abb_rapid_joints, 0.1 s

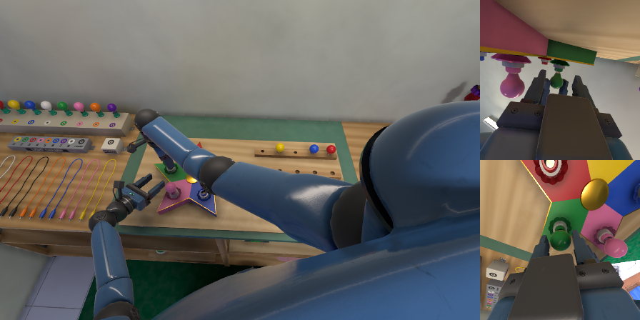R joints -19 47 44 0 -92 101, 655 -15 896, 0 0 -100, -99 -14 0, 47. L joints 3 12 69 75 -60 89, 611 58 863, 50 -81 -31, 85 53 0, 54. Torso joints 701. Base. Camera 93 -34 1617, 49 -27 -83, -48 -88 0
T_ROB_R: MoveAbsJ [-19.3,47.1,44.4,-0.1,-91.6,101.4], vmax, fine, tool0;
T_ROB_R: g_MoveTo 47.4;
T_ROB_L: MoveAbsJ [3.1,12.1,68.6,74.5,-59.9,89.4], vmax, fine, tool0;
T_ROB_L: g_MoveTo 54.1;
Set_torso [700.5];
Set_base [0.0,0.0,0.0];

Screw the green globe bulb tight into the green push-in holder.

T_ROB_R: MoveAbsJ [-19.3,46.9,44.8,-0.1,-91.7,74.0], vmax, fine, tool0;
Set_base [0.0,-0.1,0.0];
